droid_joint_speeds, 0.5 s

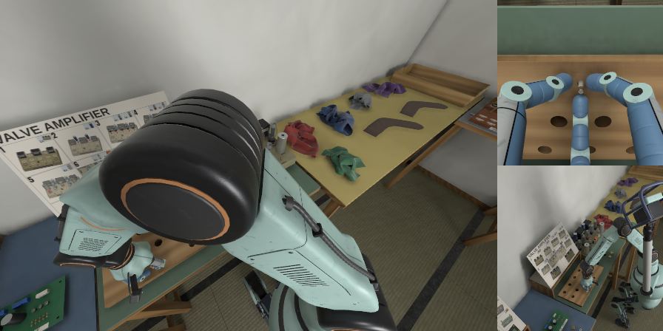R joints -52 26 105 -12 43 -1, 275 379 40, 0 0 -100, 48 88 -1, 18, tips 0 -18 146, 14 8 147, -15 9 146. Torso joints 184. Base. Camera 43 170 629, 55 -34 -77, -52 -85 0

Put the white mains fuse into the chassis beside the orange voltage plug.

[0.00, 0.00, 0.00, 0.00, 0.00, 0.00, 0.99, 0.000, 0.012, 0.000, -0.011, -0.006, -0.001, 0.010, -0.007, 0.000, 0.000, 0.000, 0.000, 0.000]
